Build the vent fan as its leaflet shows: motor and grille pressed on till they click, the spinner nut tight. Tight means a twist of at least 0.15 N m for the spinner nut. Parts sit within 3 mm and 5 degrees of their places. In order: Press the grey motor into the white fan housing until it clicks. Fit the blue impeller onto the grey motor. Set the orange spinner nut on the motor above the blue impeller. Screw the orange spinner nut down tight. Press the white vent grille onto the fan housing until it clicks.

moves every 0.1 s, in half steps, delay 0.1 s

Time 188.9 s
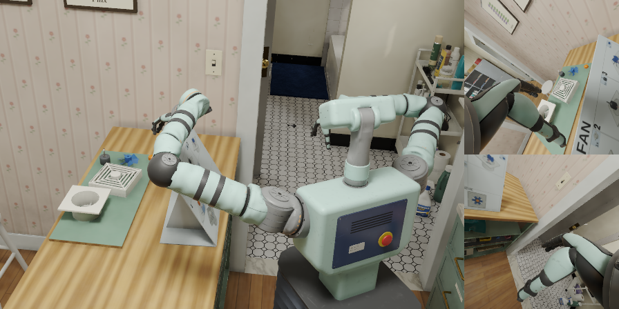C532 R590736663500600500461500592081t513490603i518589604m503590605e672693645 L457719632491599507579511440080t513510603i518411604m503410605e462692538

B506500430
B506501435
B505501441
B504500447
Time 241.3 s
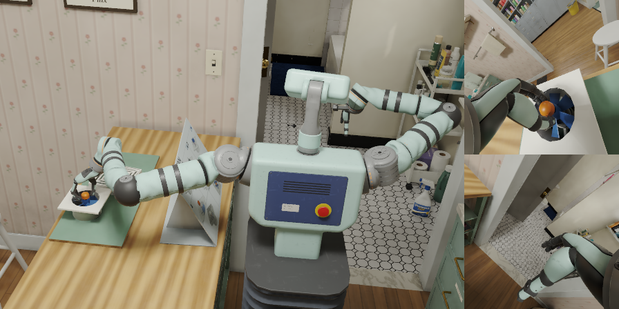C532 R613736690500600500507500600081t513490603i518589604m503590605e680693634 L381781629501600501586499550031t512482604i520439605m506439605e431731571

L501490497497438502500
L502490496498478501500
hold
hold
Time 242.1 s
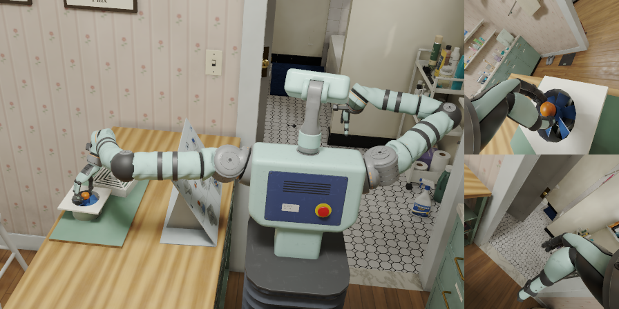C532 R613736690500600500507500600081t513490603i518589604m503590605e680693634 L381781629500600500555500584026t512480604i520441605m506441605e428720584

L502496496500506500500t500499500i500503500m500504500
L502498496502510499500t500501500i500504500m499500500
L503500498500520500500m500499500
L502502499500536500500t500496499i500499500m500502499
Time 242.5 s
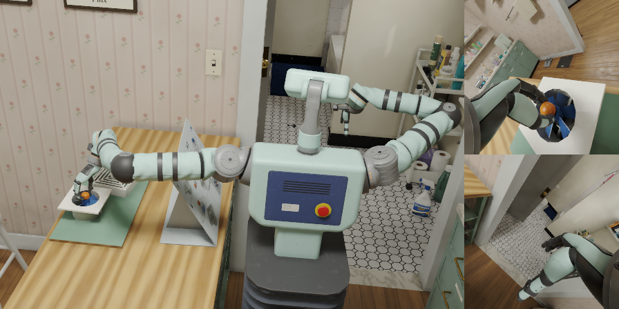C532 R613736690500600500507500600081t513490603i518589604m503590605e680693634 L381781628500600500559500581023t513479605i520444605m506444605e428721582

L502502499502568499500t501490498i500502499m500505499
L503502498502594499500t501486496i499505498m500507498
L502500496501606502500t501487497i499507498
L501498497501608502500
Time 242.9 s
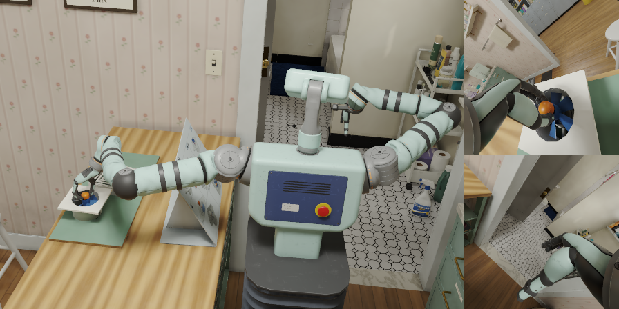C532 R613736690500600500507500600081t513490603i518589604m503590605e680693634 L381782629501600500590499543020t513477604i520443605m505444605e431730570

L502498499500608500500t500489497m500506498
L502500499502610499500
L502500499503610501500
L502498499503608501500
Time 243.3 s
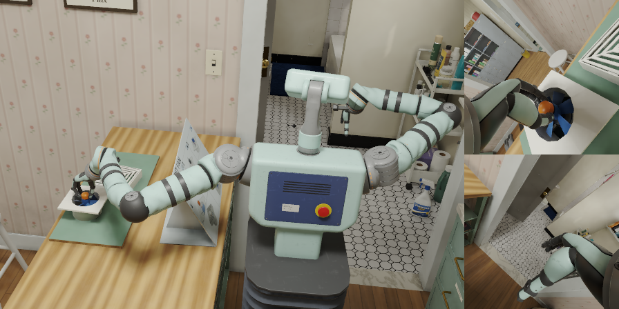C532 R613736689500600500507500600081t513490603i518589604m503590605e680693634 L381782628501600499593498462020t513476604i520443605m506444605e439738555

L502498499502608499500
L502498499502608499500e489528534
L502498499502602499500
L503498501502590499500
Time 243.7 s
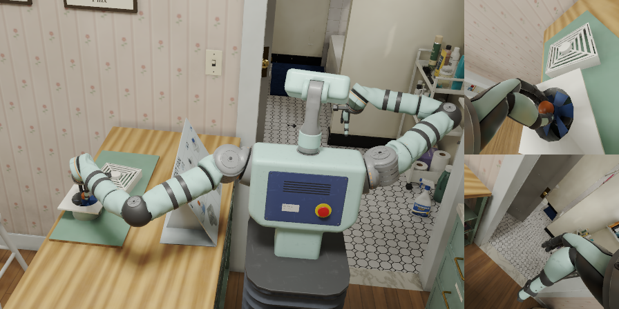C532 R613736689500600500507500600081t513490603i518589604m503590605e680693634 L381782628500600499535499406020t513476604i520443605m506444605e440741557

L503498501502554499500
L503496498502520499500
L503496498500504500500
hold
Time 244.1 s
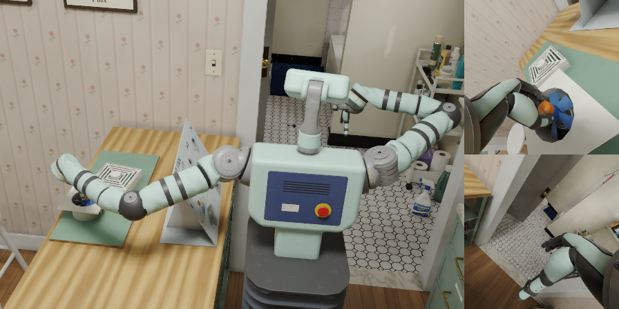C532 R613736690500600500507500600081t513490603i518589604m503590605e680693634 L381782628500600501492501400020t513477604i520444605m506445605e436742565

Lt500491498i500504499m500505499
L503496498500496500500t500497500i500501500m500502500
L503496498500492500500t500501500i500499500m500499500
L503494498500480500500t500501500i500498500
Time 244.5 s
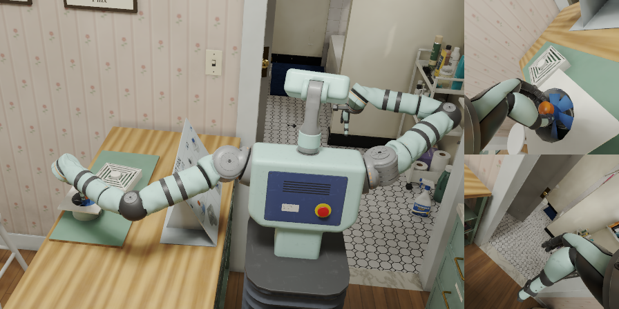C532 R613736689500600500507500600081t513490603i518589604m503590605e680693634 L381782628500600500493500400021t513478604i520444605m506444605e436742564

L503492498499464498500t500502500i500498500m500498500
L503492498499434498500t501502500i500497500m500498500
L502492499500404500500i500499500m500498500e520478448
L503494498501394502500e519490461
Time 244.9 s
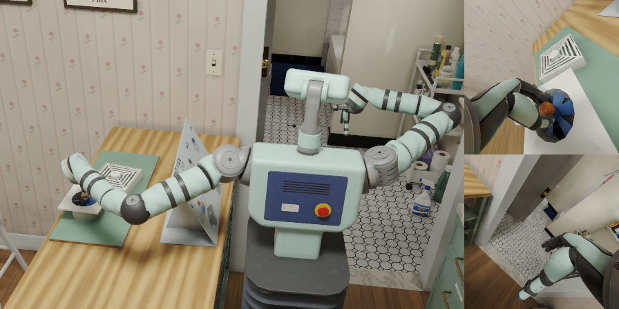C532 R613736689500600500507500600081t513490603i518589604m503590605e680693634 L381781628501600499533499406026t513480604i520441605m506442605e438741558

L503496498501392502500t500501500m500498500e509498484
L502496499501392502500i500499500e498514511
L500496500499392503500e487516531
L500496500498390501500
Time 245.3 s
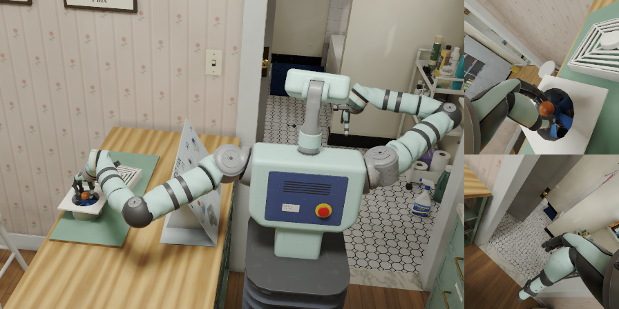C532 R613736689500600500507500600081t513490603i518589604m503590605e680693634 L381781628501600500591499460028t513481604i520440605m506440605e441740554

L500494500498390501500t500501500
L500494500498390501500
L502496499498390501500i500499500
L501494497497392502500e464432589
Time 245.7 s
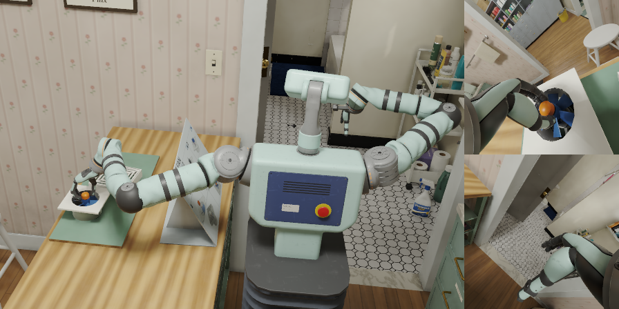C532 R613736690500600500507500600081t513490603i518589604m503590605e680693634 L381781629501600501591498541029t513482604i520440605m506439605e434737567

L501492497496402501500e470404595
L501490497498438501500e485426563
Le497468524
hold
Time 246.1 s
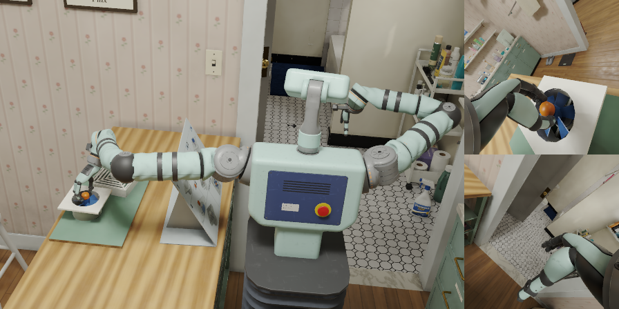C532 R613736690500600500507500600081t513490603i518589604m503590605e680693634 L381781629500600500553500585030t513482604i520439605m506439605e428721583

hold
hold
hold
L502496499500502500500t500495500i500504500m500505500
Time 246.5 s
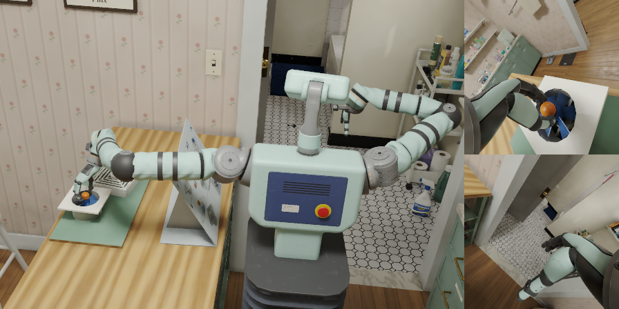C532 R613736689500600500507500600081t513490603i518589604m503590605e680693634 L381781628500600500553500585030t513482604i520439605m506439605e428720584

L502496499500504500500
L502496499500506500500m500505500
L502496499500506500500t500499500i500504500m500505500
L502496496500506500500t500501500i500504500m500501500
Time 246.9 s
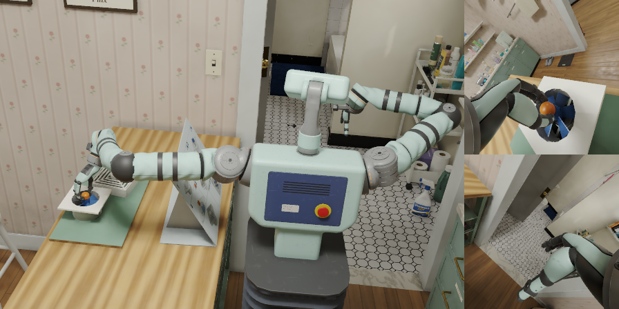C532 R613736689500600500507500600081t513490603i518589604m503590605e680693634 L381781629500600500557500582023t513478605i520443605m506444606e428721583

L503498498500508500500t499500500i499500500m500501499
L502500499500520500500t500494499i499500500m500503499
L502502499500538500500t500490498i499503499m500505498
L503502498500568500500t501489497i500505499m500506498
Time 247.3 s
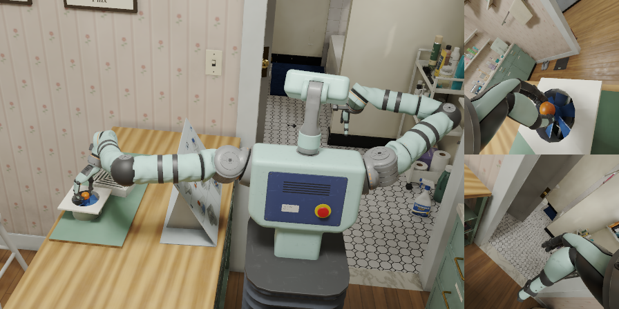C532 R613736690500600500507500600081t513490603i518589604m503590605e680693634 L381781629500600500566500575022t513478604i520443605m505444605e428723581

L502502499500594500500t501489497i500506499m500507498
L502502499502606499500t500488497
L502502499502608499500i499506498m499508497
L502502499503610501500e540532430
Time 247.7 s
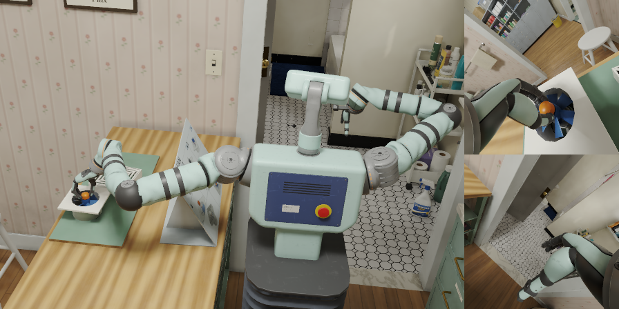C532 R613736689500600500507500600081t513490603i518589604m503590605e680693634 L381782629501600499599499514020t513476604i520444605m506444605e433734565

L502502499503610501500
L502502499501608502500
L502502499502608499500
L502500499502610499500
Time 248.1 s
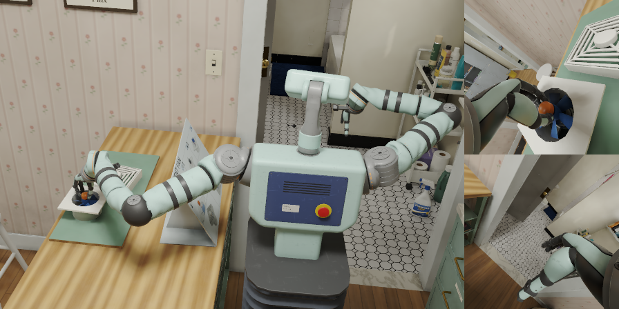C532 R613736689500600500507500600081t513490603i518589604m503590605e680693634 L381782628500600499577499436019t512476604i520444605m504445605e440738554

L502500499502608499500e491528533
L502502499502604499500
L502500499502592499500
L503500501502556499500
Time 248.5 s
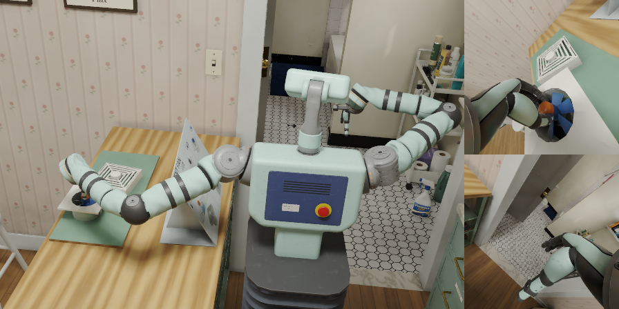C532 R613736689500600500507500600081t513490603i518589604m503590605e680693634 L381782628500600499507499400019t512477604i520444605m504445605e438742560

hold
L502500499500504500500i499504499m501506498
hold
hold
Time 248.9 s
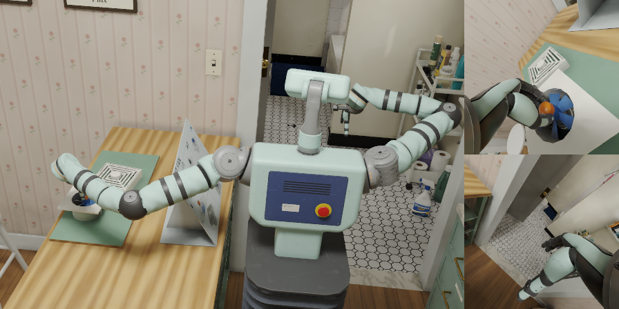C532 R613736689500600500507500600081t513490603i518589604m503590605e680693634 L381782629500600500490500400020t512477604i520445604m505445605e436742565

L503500498499496498500t501490498i500503500m500505499
L503498498499492498500t500497500i500501500m500502500
L502496499500480500500t500501500i500499500m499500500
L503494498500464500500t500501500m500499500
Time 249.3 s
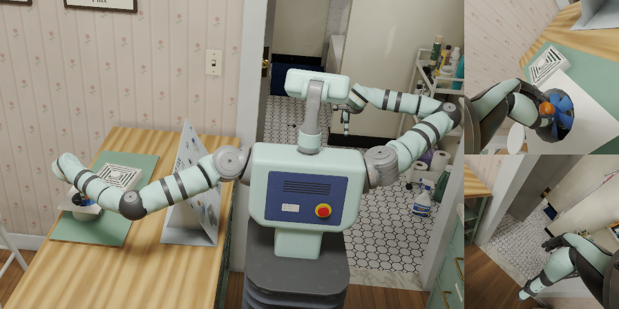C532 R613736689500600500507500600081t513490603i518589604m503590605e680693634 L381782629500600499495499400021t512478605i520444605m505445605e436742565

L503494498500436500500t501501500i500498500m500498500
L503494498500412500500t501502500i500497500m500497500e520484451
L503494498503404501500t501503500i500497500e519492461
L503496498503402501500i500499500m500498500e511500481
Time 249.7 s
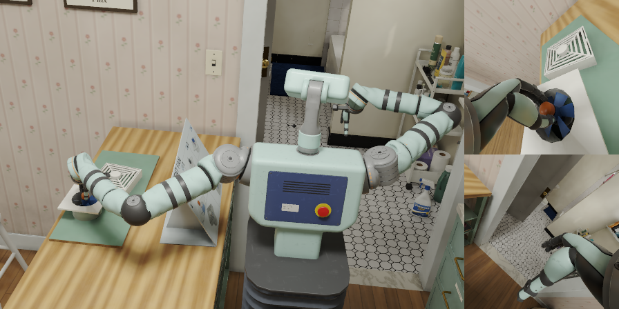C532 R613736689500600500507500600081t513490603i518589604m503590605e680693634 L381781628500600498547498412026t513480605i520442605m505442605e439740556

L502496499500402500500
L501496502498402501500m500499500e485484517
L502496499499402503500i500499500m500499500
L502496499501400502500
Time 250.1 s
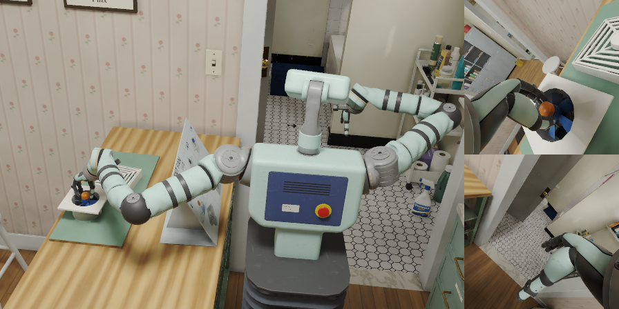C532 R613736689500600500507500600081t513490603i518589604m503590605e680693634 L381781629501600500595499468029t513482605i520441605m505440605e439738555

L502496499498400501500
L502496499498400501500
L500494500498400501500i500499501m500499500
L499494498497404499500e470442588
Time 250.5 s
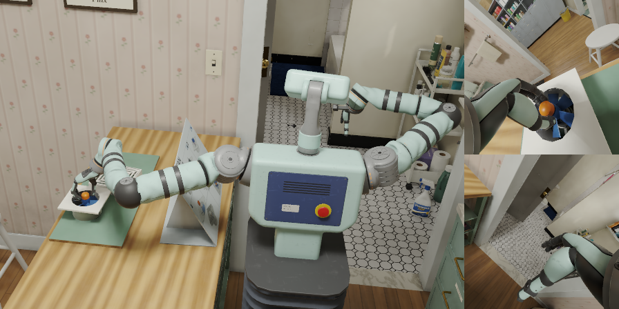C532 R613736689500600500507500600081t513490603i518589604m503590605e680693634 L381782629500600501591499542030t513482605i520440605m505440605e433733567

L501492497497418499500i500499500e476432583
L502492496497436499500
L502492496498466501500
L502494496500490500500
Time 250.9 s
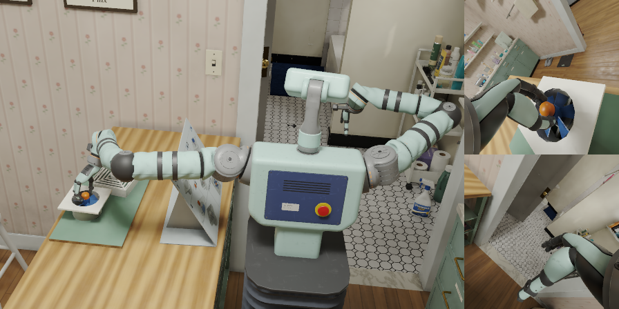C532 R613736690500600500507500600081t513490603i518589604m503590605e680692634 L381781629500600500555500584031t513482605i520439605m505439605e428720583

hold
hold
L502496499500502500500t500496500i500502500m501503500
L503496501500504500500t500494500i500504500m501505500
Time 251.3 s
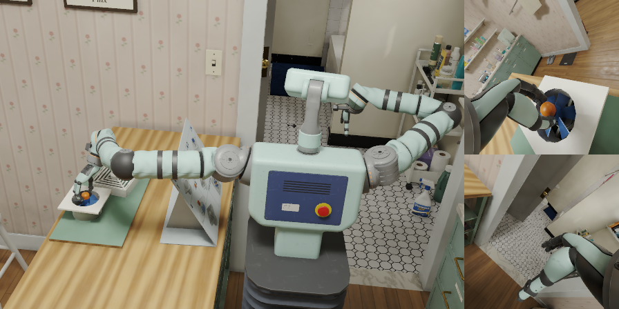C532 R613736689500600500507500600081t513490603i518589604m503590605e680692634 L381781629500600500553500585030t513482605i520439605m505439605e428719584

L502496499500506500500t500494500i500504500m500505500
L502496496500506500500t500495500i500504500m500505500
L502498496500506500500t500500499i500504500m499500500
L502498499500510500500t500499499i500501500m500501499
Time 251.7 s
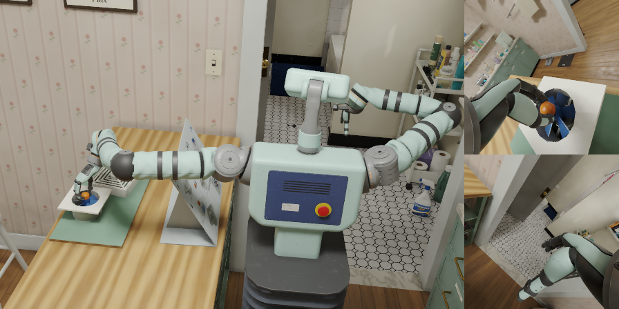C532 R613736690500600500507500600081t513490603i518589604m503590605e680692634 L381781629500600500557500582022t513478605i520443605m505443606e428720583

L502500499500520500500t500493499i500502500m500503499
L503502498500536500500t501488497i499504499m500506498
L503502498500568500500t501485496i499506498m500507498
L501504497502596499500
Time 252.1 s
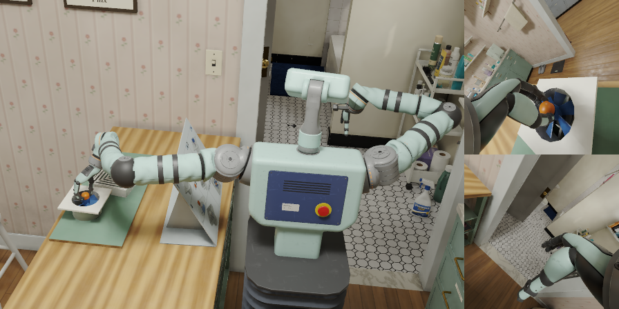C532 R613736690500600500507500600081t513490603i518589604m503590605e680692634 L381782629500600499580500560020t514476604i520443605m505444605e429726575

L501502497502606499500t500487496
L501502497500608500500m500507498
L502502499501610502500
L502500499503610501500e540544444
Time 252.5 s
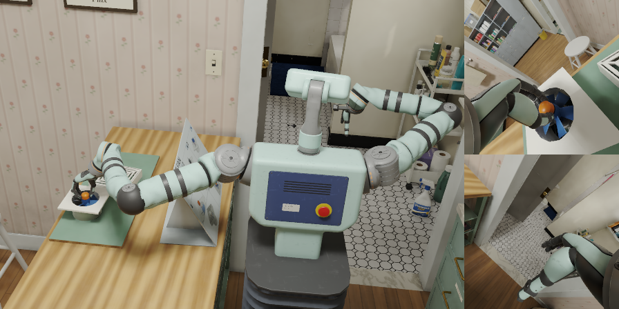C532 R613736689500600500507500600081t513490603i518589604m503590605e680692634 L381782629501600499598499483019t513476604i520443605m505444605e437736558

L502502499502610499500e531544467
L502502499502608499500
L502502499502608499500e502524511
L500502500502608499500
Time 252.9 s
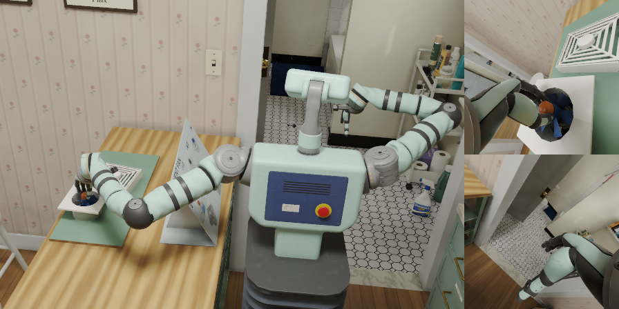C532 R613736689500600500507500600081t513490603i518589604m503590605e680693634 L381782628500600498562498422019t513475604i520443605m505443605e441741554

L500502500502604499500
L503500501502592499500
L503500501502556499500
L503500501502520499500
